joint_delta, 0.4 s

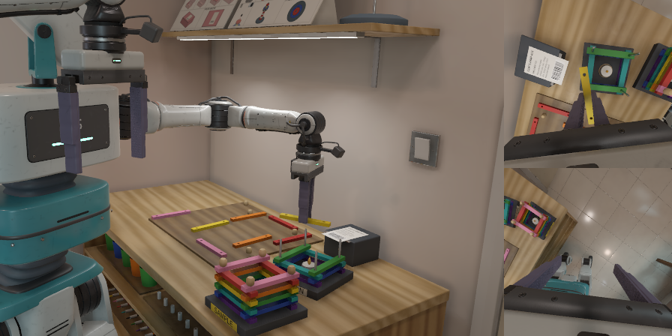R joints 137 31 -99 101 -47 98 -110, 356 -110 405, 0 0 -100, 0 -100 0, 128. L joints 80 76 -79 83 -92 91 10, 442 519 143, -1 0 -100, 5 -100 0, 17. Torso joints 385. Base. Camera 925 -667 572, -47 85 -23, 87 49 3

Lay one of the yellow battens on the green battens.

R501500501500501501500500 L509394496381478494341483
